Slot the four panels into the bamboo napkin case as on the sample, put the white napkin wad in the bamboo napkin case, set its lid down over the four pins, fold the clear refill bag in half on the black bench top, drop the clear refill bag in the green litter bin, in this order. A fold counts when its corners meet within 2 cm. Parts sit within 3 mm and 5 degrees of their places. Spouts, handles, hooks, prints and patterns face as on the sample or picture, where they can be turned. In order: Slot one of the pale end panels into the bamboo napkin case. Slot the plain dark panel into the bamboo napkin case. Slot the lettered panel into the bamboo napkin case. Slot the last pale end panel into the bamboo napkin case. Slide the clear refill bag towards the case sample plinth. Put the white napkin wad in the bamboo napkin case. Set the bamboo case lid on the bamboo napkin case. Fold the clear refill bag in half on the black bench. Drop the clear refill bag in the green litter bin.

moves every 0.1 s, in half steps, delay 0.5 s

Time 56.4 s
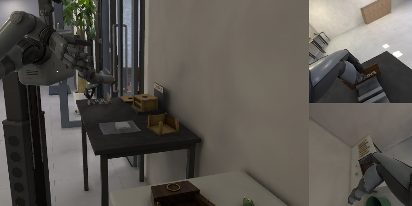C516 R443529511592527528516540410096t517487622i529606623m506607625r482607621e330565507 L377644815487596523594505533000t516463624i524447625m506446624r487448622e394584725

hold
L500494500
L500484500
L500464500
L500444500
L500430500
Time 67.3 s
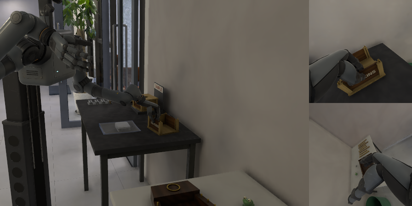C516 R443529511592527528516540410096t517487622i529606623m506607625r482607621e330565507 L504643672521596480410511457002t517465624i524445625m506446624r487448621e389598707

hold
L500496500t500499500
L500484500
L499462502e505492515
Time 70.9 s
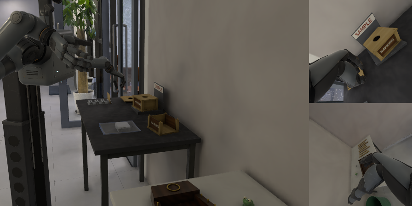C516 R443528511592527528516540410096t517487622i529606623m506607625r482607621e330565507 L436620797501599516406507466019t516471624i525435624m506435624r486435621e345565725

L455542556507500505500
L471554534
L488546515
L499530504502500501500
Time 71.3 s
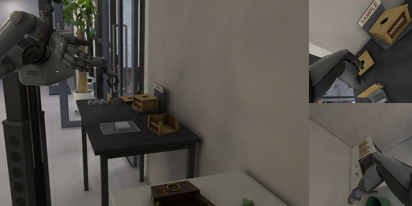C516 R443528511592527528516540410096t517487622i529606623m506607625r482607621e330565507 L420623818498597523406506467019t516471624i525435624m506435624r486435621e349565728

L501514498
hold
L498500499
hold
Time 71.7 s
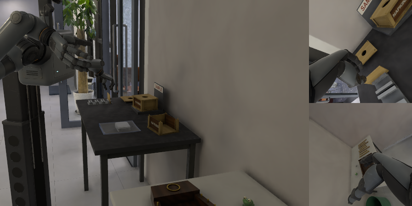C516 R443528511592527528516540410096t517487622i529606623m506607625r482607621e330565507 L413632827497597525406505467019t516471624i525435624m506435624r486435621e354567730

hold
hold
hold
hold
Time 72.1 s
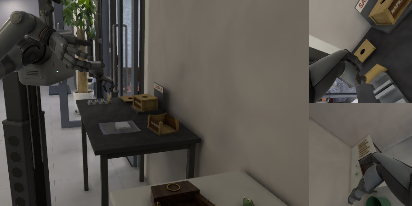C516 R443529511592527528516540410096t517487622i529606623m506607625r482607621e330565507 L413634827497597526406505467019t516471624i525435624m506435624r486435621e356568730

hold
L505510498
L508522494
L506532496500502500500
L503538499
L503534499
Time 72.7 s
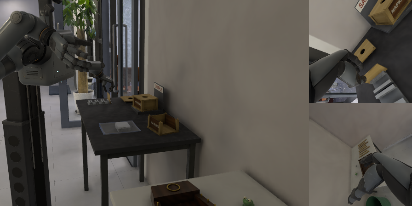C516 R443529511592527528516540410096t517487622i529606623m506607625r482607621e330565507 L413634827497597526406505467019t516471624i525435624m506435624r486435621e356568730

L501526498
L498514499
L498504499
hold
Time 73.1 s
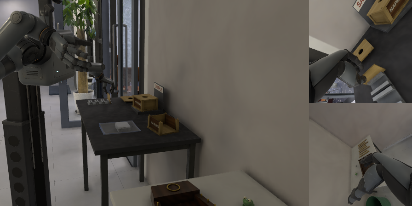C516 R443529511592527528516540410096t517487622i529606623m506607625r482607621e330565507 L414640826497597526405505468019t516471624i525435624m506435624r486435621e359571730

Lt500497500i500501500m500502500r500503500
Lt500494500i500503500m500504500r500505500
Lm500504500
Lt500495500i500503500m500504500r500505500
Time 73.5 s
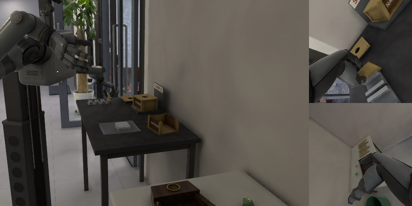C516 R443529511592527528516540410096t517487622i529606623m506607625r482607621e330565507 L414644826497597526405505468019t516471624i525435624m506435624r486435621e361572730

Lt500495500i500503500m500504500r500505500
Lt500495500i500503500m500504500r500505500
Lt500495500i500503500m500505500r500505500
Lt500500499i500503500m500505500r500501500
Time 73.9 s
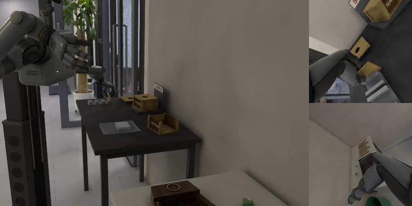C516 R443529511592527528516540410096t517487622i529606623m506607625r482607621e330565507 L414644826497597526405505468012t517466624i525437624m506438624r486439621e361572730

Lt500500499i500503500m500502500
Li500504500m500499499
Lm500499500
Lt500499500i500504500m500499500
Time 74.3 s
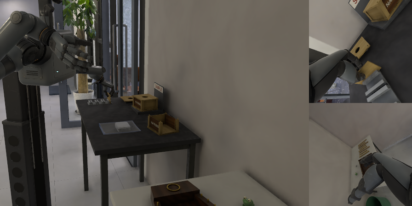C516 R443529511592527528516540410096t517487622i529606623m506607625r482607621e330565507 L414644826497597526405505468005t516462624i525440624m506442624r487443621e361572730

Lt501495498i500502499m500501499r500501499
Lt502482494i499508497m500505498r500503499
Lt504471487i499513493m500508496r500504498
Lt504470485i499516492m500508496
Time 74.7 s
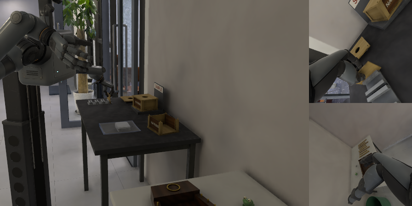C516 R443529511592527528516540410096t517487622i529606623m506607625r482607621e330565507 L414644826497597526405505468003t516464624i524444624m506444624r487444621e361572730

Lt505471486i499516492m500509496r500504498
hold
hold
hold
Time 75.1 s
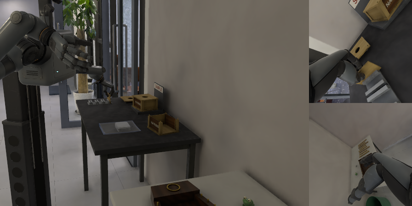C516 R443529511592527528516540410096t517487622i529606623m506607625r482607621e330565507 L414644826497597526405505468000t516461623i524445624m506445624r487445621e361572730

L502490501
L502476501
L502452501
L500436500
L500428500
L498430499
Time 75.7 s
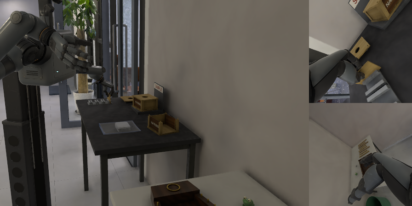C516 R443529511592527528516540410096t517487622i529606623m506607625r482607621e330565507 L414644826497597526405505468000t516460623i524445624m506445624r487445620e360572730

L498448499
L497468501
L499486502
hold
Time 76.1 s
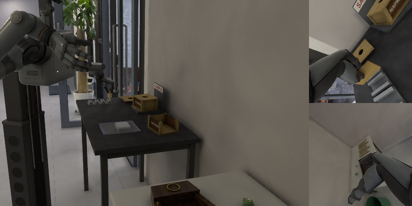C516 R443528511592527528516540410096t517487622i529606623m506607625r482607621e330565507 L414635826497597526405505468000t516460623i524445624m506445624r487445620e356569730

L500500500
hold
L503498497
L513494481501504498500
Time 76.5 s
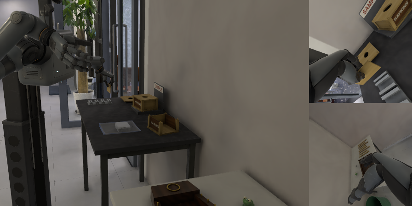C516 R443529511592527528516540410096t517487622i529606623m506607625r482607621e330565507 L414624826497597526405505468000t516460623i524445624m506445624r487445620e352565730

L523490464501508498500
L529486453499512496500
L535484444499516496500e475496487
L544482431500518494500
L554480419498522493500
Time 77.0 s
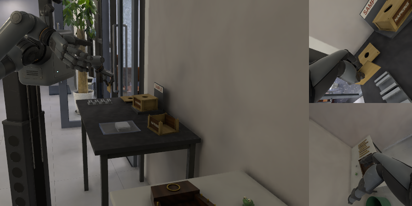C516 R443528511592527528516540410096t517487622i529606623m506607625r482607621e330565507 L415623825497597526405506469000t516460623i524445624m506445624r487445620e351564730

L559480413498524493500e489528473
L559482411498524493500e495534473
L561484411499524491500
L559486413498524493500
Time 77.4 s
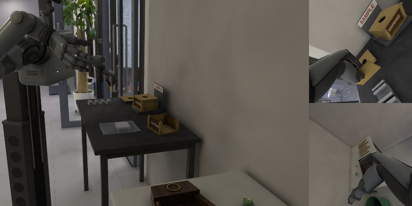C516 R443529511592527528516540410096t517487622i529606623m506607625r482607621e330565507 L422620814502596526403508478000t516460623i524445624m506445624r487445620e345564726

L559486413496522492500
L559488413496522492500
L559490411496524492500
L559490411496524492500
